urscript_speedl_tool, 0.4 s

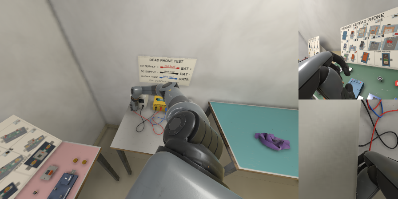R -158 659 655, -58 70 42, 41 69 -60, 0, tips 14 39 106, 24 52 110, 6 45 66, -13 42 58. L -493 534 -263, -38 92 7, 73 25 64, 8, tips 18 -29 108, 25 -64 109, 6 -43 75, -13 -40 66. Base. Head -56 41. Camera 699, 0 65 76, 100 0 0

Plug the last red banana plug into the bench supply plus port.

speedl(in_tool([-0.014, 0.006, -0.001, 0.00, 0.00, 0.00]), a=5) # right
rq_move(255) # right
set_thumb([0.001, 0.003, -0.002]) # right
set_index([0.000, -0.003, -0.002]) # right
set_middle([0.000, 0.000, 0.000]) # right
set_ring([0.000, 0.001, -0.003]) # right
speedl(in_tool([-0.001, -0.001, 0.000, 0.00, 0.00, 0.00]), a=5) # left
rq_move(234) # left
set_thumb([0.000, 0.000, 0.000]) # left
set_index([0.000, 0.000, 0.000]) # left
set_middle([0.000, 0.000, 0.000]) # left
set_ring([0.000, 0.000, 0.000]) # left
set_base([0.000, 0.000, -0.003])
set_head([0.00, 0.00])
